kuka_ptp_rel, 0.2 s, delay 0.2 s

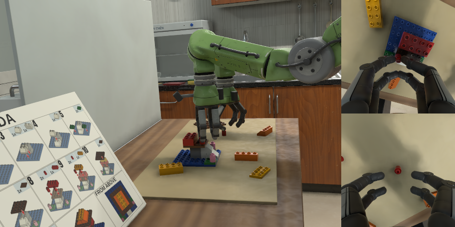R joints 4 2 23 79 133 131 -106, 494 -229 38, 0 0 -100, -59 -81 0, 51, tips 18 -34 133, 18 34 133, -18 34 133, -18 -33 133. L joints -22 -1 46 60 132 132 -94, 495 34 83, 0 0 -100, 38 -92 0, 9, tips 19 12 145, 18 -13 145, -18 -4 142, -18 5 142. Torso joints 772. Base. Camera 234 1015 366, 35 -92 -20, -94 -34 -8

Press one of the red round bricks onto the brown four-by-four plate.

R: GRIP(51.2)
L: PTP_REL {A1 0.04, A2 0.01, A3 -0.67, A4 0.15, A5 0.57, A6 -0.86, A7 0.53}
L: GRIP(0.0)
